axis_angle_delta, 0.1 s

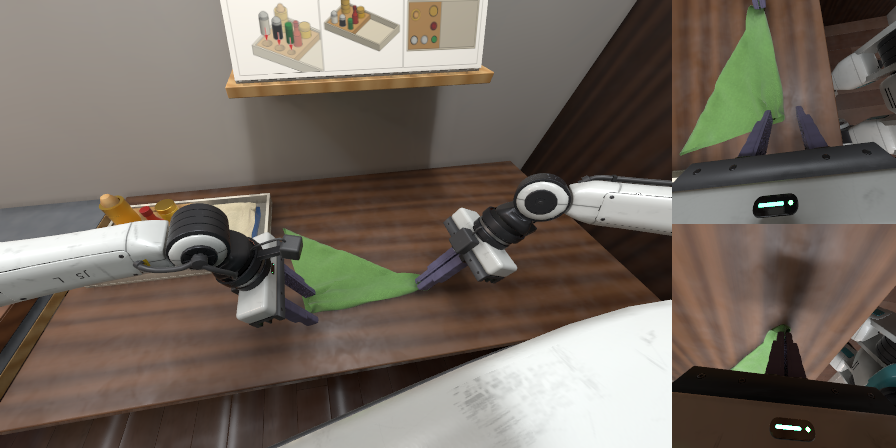R 319 -284 829, 8 43 -90, -98 17 -1, 2. L 342 -37 846, -7 -40 -91, -98 17 0, 44. Base. Head -19 49. Camera 144 -25 1303, 62 -21 -75, -32 -95 0

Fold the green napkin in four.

right gripper: 0.0
left position: 1.0 0.8 1.8; rotation: 1.00 -0.05 0.00 3.6
base: 0.0 0.0 0.0
head: 0.1 0.0
